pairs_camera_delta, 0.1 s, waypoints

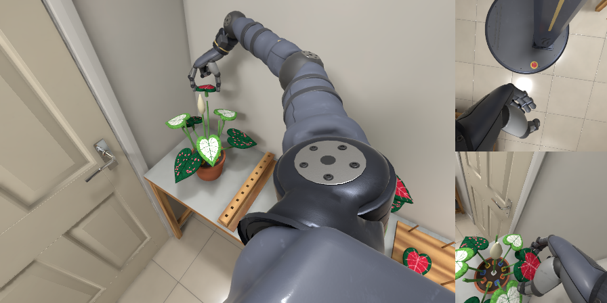R -76 -230 784, 3 79 61, -98 -10 18, 68, tips 15 6 125, 24 89 125, 6 89 125, -10 43 57, -22 42 52. L -51 1000 508, 22 97 -7, 9 -9 -99, 21, tips 15 -29 124, 21 -64 125, 4 -65 125, -12 -65 122, -28 -67 109. Base. Head -56 49. Camera 1636, 0 -66 -75

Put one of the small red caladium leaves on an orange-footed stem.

R: position x=+0 y=+8 z=+9 rotation rx=+0.1 ry=+0.0 rz=+0.0 grip=-15 thumb thumb_x=+0 thumb_y=+8 thumb_z=+0 index index_x=-1 index_y=-4 index_z=+0 middle middle_x=+0 middle_y=-4 middle_z=+0 ring ring_x=+0 ring_y=+0 ring_z=+0 little little_x=+1 little_y=-2 little_z=+2 | L: position x=-1 y=+0 z=+0 rotation rx=+0.0 ry=+0.3 rz=+0.4 grip=+1 thumb thumb_x=+0 thumb_y=+0 thumb_z=+0 index index_x=+0 index_y=+0 index_z=+0 middle middle_x=+0 middle_y=+0 middle_z=+1 little little_x=+0 little_y=+0 little_z=+0 | base forward=+0 left=+0 turn_left=+0.0 | head pan=+0.7 tilt=-0.3
